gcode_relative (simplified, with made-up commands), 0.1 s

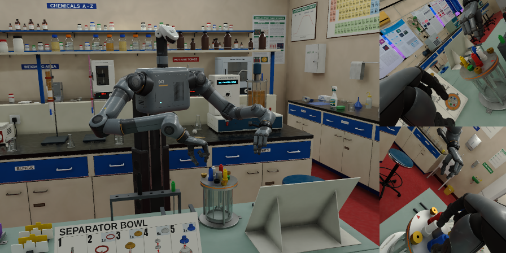R 522 -130 281, 17 14 -97, 35 92 20, 17, tips 16 23 123, 26 69 125, 6 44 74, -13 41 66. L 590 184 281, 17 -30 -94, -47 81 -35, 19, tips 16 -22 123, 26 -71 125, 6 -44 74, -13 -41 66. Base. Camera 1611 -1079 730, -76 62 -20, 63 77 -2

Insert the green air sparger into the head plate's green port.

T1 G91 G1 X-5.6 Y-11.4 Z-2.1 A0.5 B-0.9 C-3.6 S17.0
